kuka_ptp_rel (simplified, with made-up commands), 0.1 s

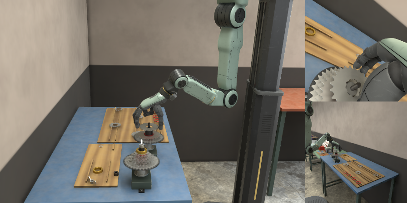R joints -39 -9 128 -25 -89 36, 432 192 162, 2 -1 -100, 100 -6 2, 89, tips 19 1 149, 31 109 150, 9 109 150, -13 51 71. Torso joints 752. Base. Camera 298 1452 678, 9 -95 -30, -99 -10 2

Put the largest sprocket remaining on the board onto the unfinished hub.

PTP_REL {A1 0.23, A2 -0.34, A3 -0.31, A4 0.19, A5 0.68, A6 0.79}
GRIP(74.4)
